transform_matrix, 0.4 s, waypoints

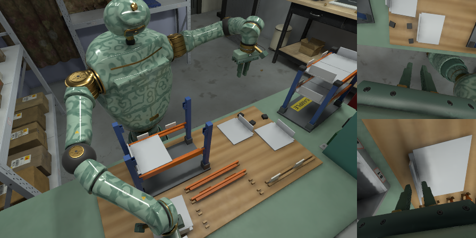R 626 -276 61, 5 11 -99, -92 38 0, 25. L 393 380 294, 0 0 -100, -37 -93 0, 21. Base. Camera 794 -364 813, -54 45 -71, 67 74 -5
right matrix: -0.381 -0.923 0.046 0.626 -0.916 0.384 0.113 -0.276 -0.122 0.001 -0.993 0.061; gripper: 0.025
left matrix: 0.930 -0.369 -0.004 0.393 -0.369 -0.930 0.000 0.380 -0.004 0.001 -1.000 0.294; gripper: 0.021
base: 0.000 0.000 0.000

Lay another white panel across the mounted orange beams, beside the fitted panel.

right matrix: -0.381 -0.923 0.048 0.627 -0.916 0.384 0.113 -0.277 -0.122 -0.001 -0.992 0.043
left matrix: 0.929 -0.369 -0.004 0.393 -0.369 -0.929 0.001 0.380 -0.004 0.001 -1.000 0.294
